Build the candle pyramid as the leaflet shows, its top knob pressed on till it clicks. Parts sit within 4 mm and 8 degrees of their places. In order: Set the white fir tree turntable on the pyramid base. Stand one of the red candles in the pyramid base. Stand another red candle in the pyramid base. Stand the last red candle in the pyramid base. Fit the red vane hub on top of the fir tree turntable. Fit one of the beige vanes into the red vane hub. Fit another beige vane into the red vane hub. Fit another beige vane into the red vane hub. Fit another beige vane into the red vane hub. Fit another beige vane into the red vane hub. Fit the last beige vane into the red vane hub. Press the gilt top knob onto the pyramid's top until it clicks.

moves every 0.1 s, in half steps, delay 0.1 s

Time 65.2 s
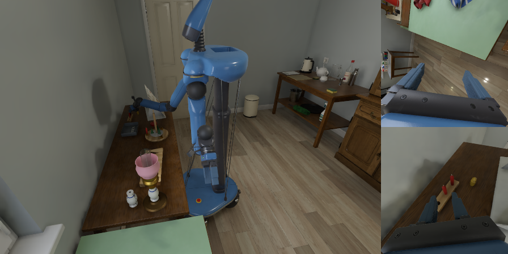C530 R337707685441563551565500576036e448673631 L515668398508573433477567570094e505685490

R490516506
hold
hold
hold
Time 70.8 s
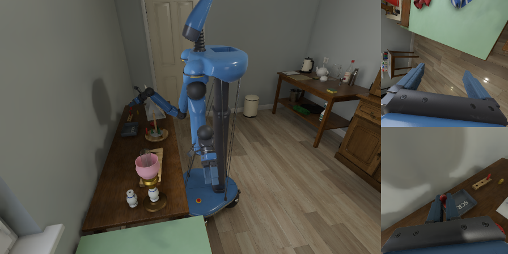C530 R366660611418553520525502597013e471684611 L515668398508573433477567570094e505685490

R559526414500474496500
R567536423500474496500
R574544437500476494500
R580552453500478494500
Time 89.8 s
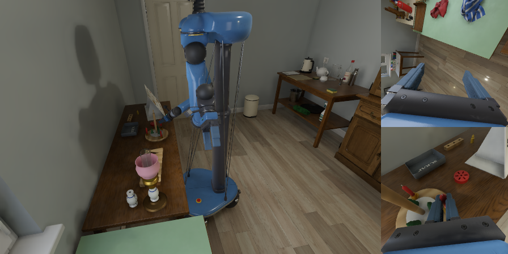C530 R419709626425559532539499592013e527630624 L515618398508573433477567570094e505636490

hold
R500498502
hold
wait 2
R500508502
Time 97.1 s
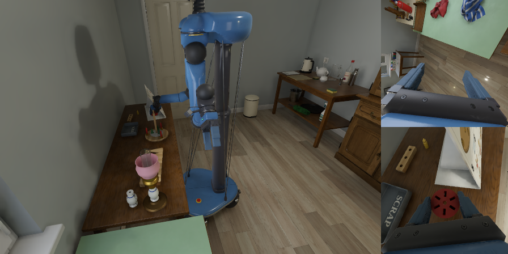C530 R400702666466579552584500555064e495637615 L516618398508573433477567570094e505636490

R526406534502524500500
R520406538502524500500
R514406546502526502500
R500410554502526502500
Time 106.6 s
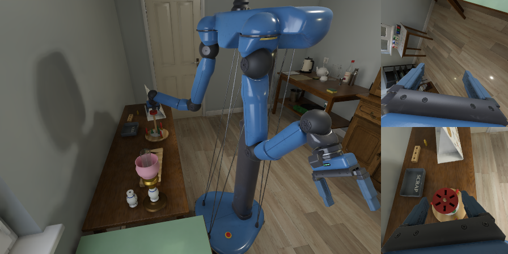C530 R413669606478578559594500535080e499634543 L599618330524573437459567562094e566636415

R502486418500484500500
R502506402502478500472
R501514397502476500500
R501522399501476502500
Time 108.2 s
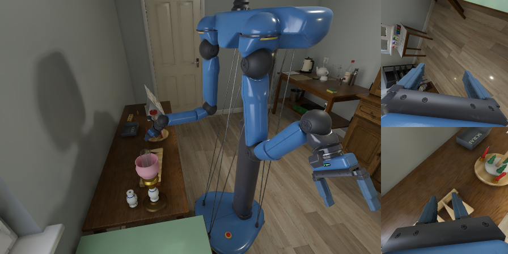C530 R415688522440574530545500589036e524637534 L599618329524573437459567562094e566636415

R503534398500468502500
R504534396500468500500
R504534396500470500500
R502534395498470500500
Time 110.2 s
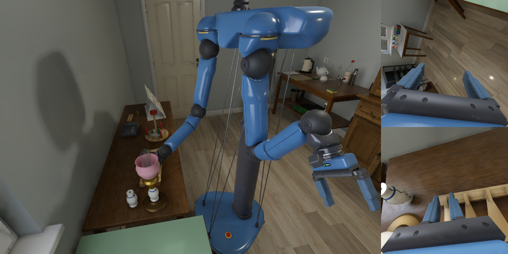C530 R414716464432573495492500600021e505634516 L599618329524573437459567562094e566636415

R492528500
hold
R500502500
R502500500498500500500
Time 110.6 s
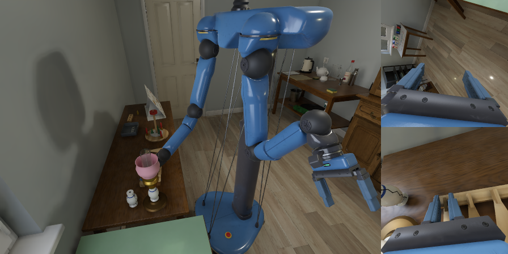C530 R412721464432573495492500600021e500632512 L599618329524573437459567562094e566636415

hold
hold
R500500500500500500479
hold
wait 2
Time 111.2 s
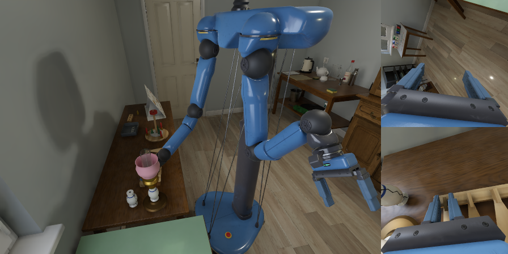C530 R413721464432573494492501600021e500632512 L599618329524573437459567562094e566636415

hold
hold
R500498502
R500486500
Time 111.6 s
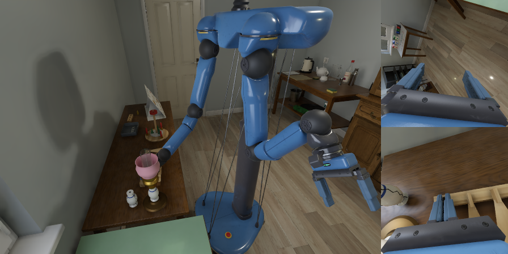C530 R413721464432573494492501600007e500632512 L599618329524573437459567562094e566636415

R501470502
R502454517500504500500
R499442537500510500500
R495436561500518500500
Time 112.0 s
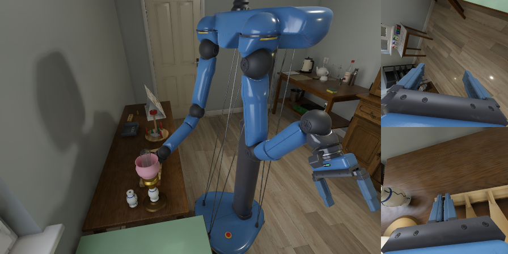C530 R413715465432573495493501600007e504634516 L599618329525573437459567562094e566636415

R491436582500524500500
R490442595500528500500
R491446599502530500500
R491446599502532500500
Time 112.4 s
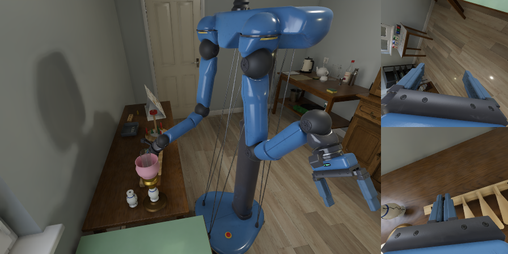C530 R411702482433574505509501600007e512636525 L599618329524573437459567562094e566636415

R493448599500532500500
R495450602500534500500
R498452605500536500500
R500454603500538498500
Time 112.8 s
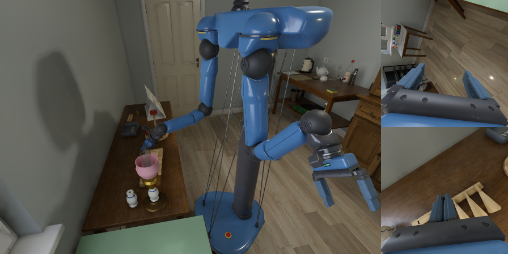C530 R410690503436574521532501595007e517637530 L599618329524573437459567562094e566636415

R503456602500538498500
R501458601500538498500
R504460598500538500500
R504462596500538500500
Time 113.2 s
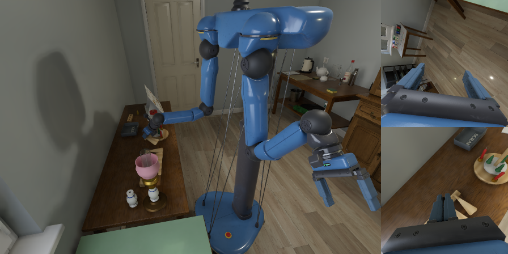C530 R411681526445575537557501582007e518637532 L599618329524573437459567562094e566636415

R506464597500540498500
R504466596500540498500
R505466594500538498500
R507466595499538498500
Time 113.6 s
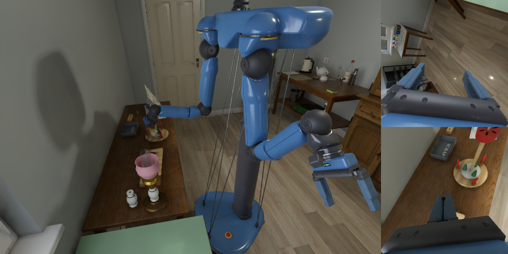C530 R412673546459576550578501562007e514637532 L599618329524573437459567562094e566636415

R508466597499538498500
R506464598500538498500
R505466600500536500500
R506470598498534500500
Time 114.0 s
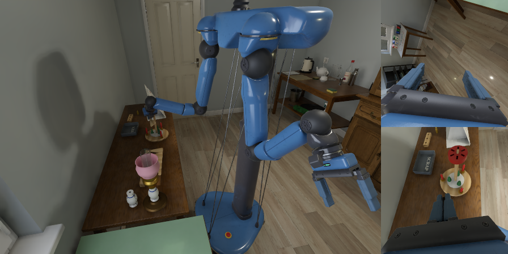C530 R414665568475577559593501538007e507636534 L599618329524573437459567562094e566636415

R506474590498530500500
R505484571500522500500
R502494548502514499500
R500498523
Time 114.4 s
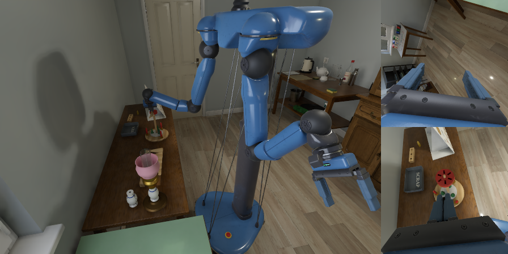C530 R415660587489578561599501517007e498634538 L599618330524573437459567562094e566635415

R503500505500502500500
R502498499
hold
hold
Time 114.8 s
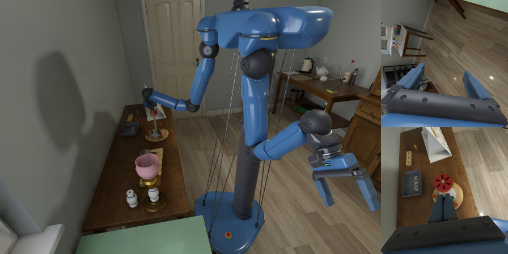C530 R415660590491578562599501514007e497633539 L599618329524573437459567562094e566636415

hold
R499502506
R497504512
R496504526
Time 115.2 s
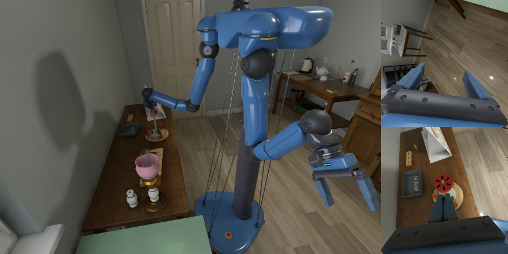C530 R415660591491578562599500514007e497633539 L599618329524573437459567562094e566636415

R493504537
R493506544
R494508540
R495508528
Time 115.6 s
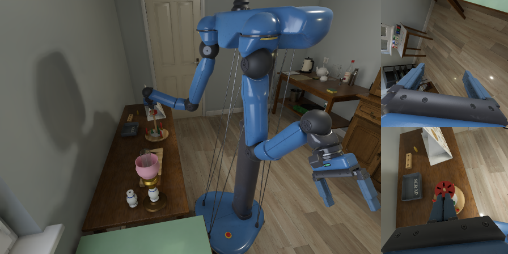C530 R414662599491578562599500514007e494633541 L599618329524573437459567562094e566636415

R496506516
R499506506
R500506500
R500506498
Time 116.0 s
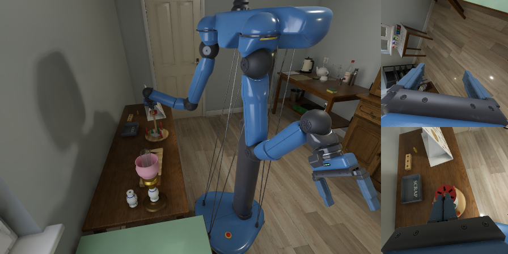C530 R413663602491578562599500514007e493632543 L599618329524573437459567562094e566636415

R500508500
R500508500
R502508500
R500510500
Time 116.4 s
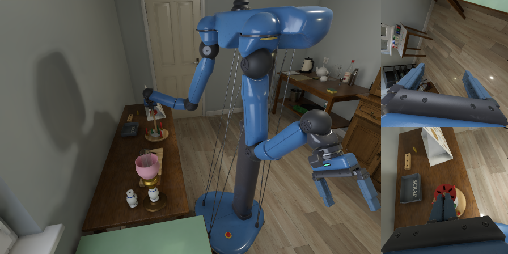C530 R413665602491578562599501514007e494632543 L599618329524573437459567562094e566636415

R500512500
R500512500
R500512500
R500512500
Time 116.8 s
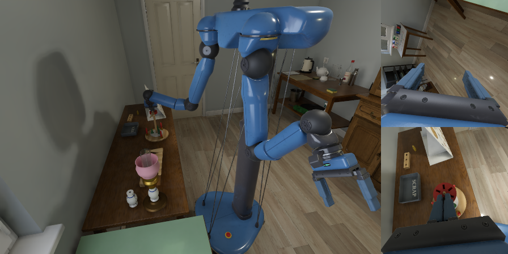C530 R413668602491578562599500514007e494632542 L599618329524573437459567562094e566636415

R500510500
R500506500
hold
hold
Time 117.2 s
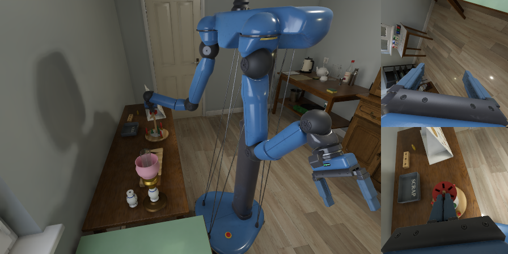C530 R413670602491578562599501514007e494632542 L599618329524573437459567562094e566636415

R500500500500508500500
R498500500500518500500
R496498499500526500500
R494498500500532500500
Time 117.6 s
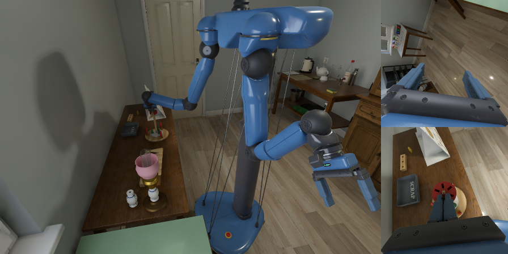C530 R413670602497578563600501505007e492632543 L599618329524573437459567562094e566636415

R493500502500534500500
R494500500500534500500
R494498500500534500500
R496498501498532500500
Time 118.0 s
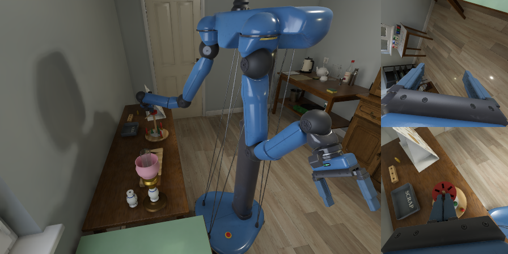C530 R411669602513577562598501479007e482627545 L599618329524573437459567562094e566636415

R496500501498526500500
R498500501500518500500
hold
R500498500500502500500
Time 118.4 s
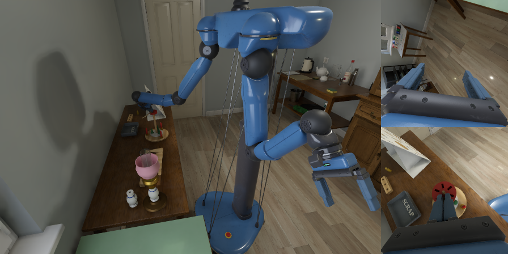C530 R410669602523578558593500462007e474622547 L599618329524573437459567562094e566636415

hold
hold
R500500500500500500510
R500500500500500500508
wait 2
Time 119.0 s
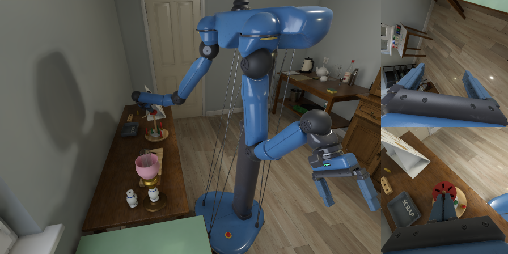C530 R410669602524578558593500462007e474622547 L599618329524573437459567562094e566636415

hold
hold
R500496498
R498480493
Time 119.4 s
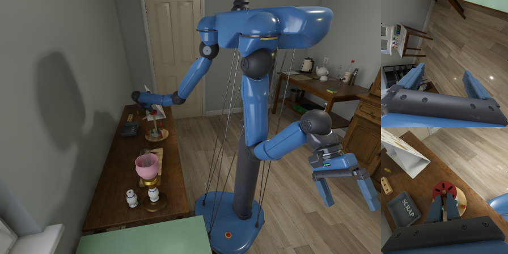C530 R411669602524578558593500462015e474622547 L599618329524573437459567562094e566636415

R495462486500498500521
R493454463500488500500
R492460436500478500500
R492476417502468500500
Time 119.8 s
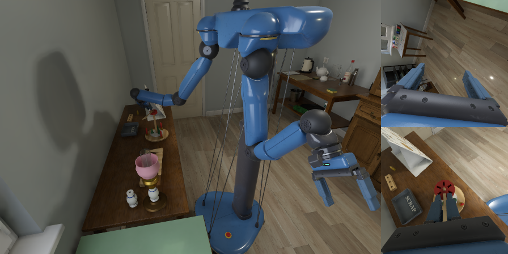C530 R409661596520578560595500468015e475623545 L599618330525573437459567562094e566635415

R492494409502464500500
R494508412502462499500
R495514416502462499500
R496520420502462500500
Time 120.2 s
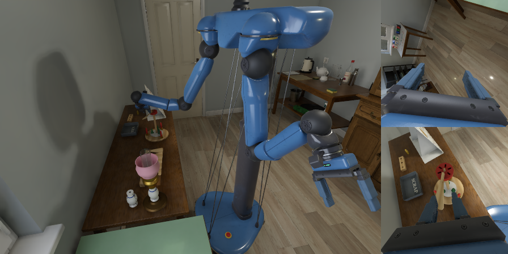C530 R408661577503577564600500495036e483628536 L599618329525574437459567562094e566636415

R497524423500462500500
R498528425500462500500
R498530425501462502500
R500532428501462502500
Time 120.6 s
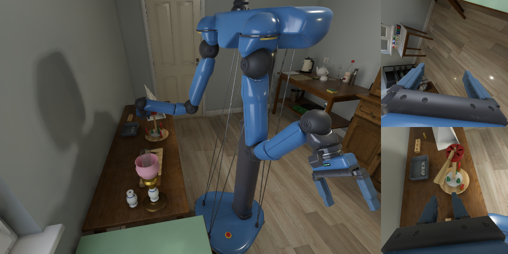C530 R407666559484576563597501524036e494633531 L599618330525573437459567562094e566636415

R501532430500462500500
R503534431500462500500
R503538431502462500500
R505538431502462500500
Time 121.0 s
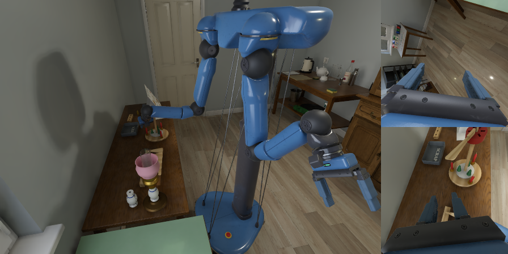C530 R407674544466575556586501551036e504635529 L599618329524573437459567562094e566636415

R505536431500462502500
R505536431500462502500
R507538432500462500500
R507538432500462500500
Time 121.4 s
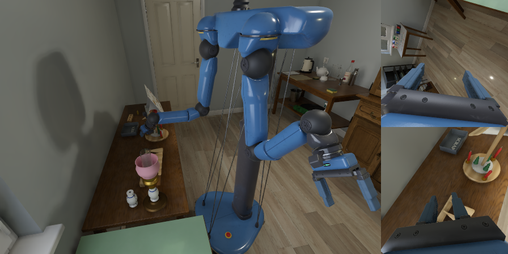C530 R408682528450574545568501574036e512637530 L599618329524573437459567562094e566636415

R508536430501462502500
R510536428502462500500
R511536426500460500500
R511536426500460502500
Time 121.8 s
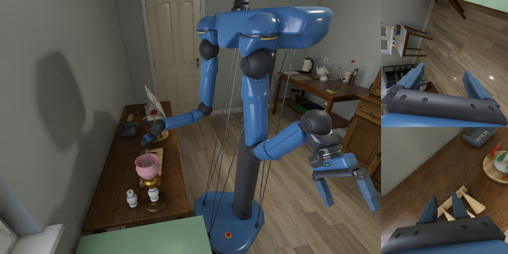C530 R410690513439574530544500590036e517637531 L599618329524573437459567562094e566636415

R511538424500462500500
R512538421500462500500
R513540417498462501500
R513544417498464500500
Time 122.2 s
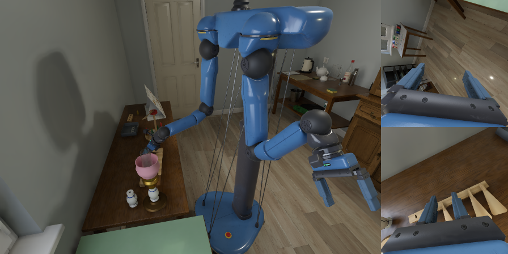C530 R413698495433573511516499599036e518637531 L599618329524573437459567562094e566636415

R512542421500466500500
R510536438500474500500
R505528458500482500500
R501516480
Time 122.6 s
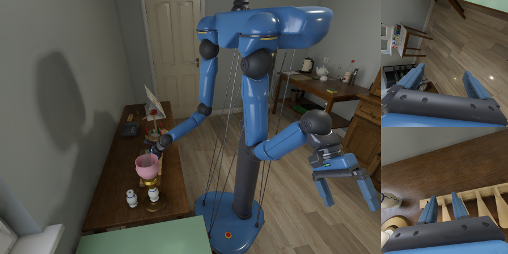C530 R415707480432573496494499600036e515637528 L599618329524573437459567562094e566636415

hold
R500498500498500500500
hold
R501500502
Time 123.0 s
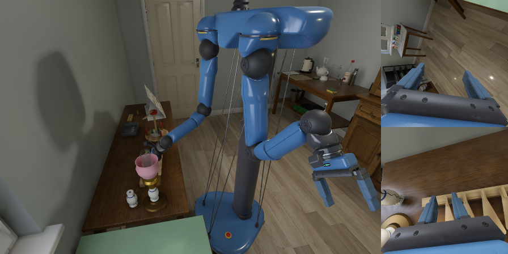C530 R415708478432573494491500600036e514637527 L599618329524573437459567562094e566636415

R500504502500500500486
R494518500
R490534499
R487544501
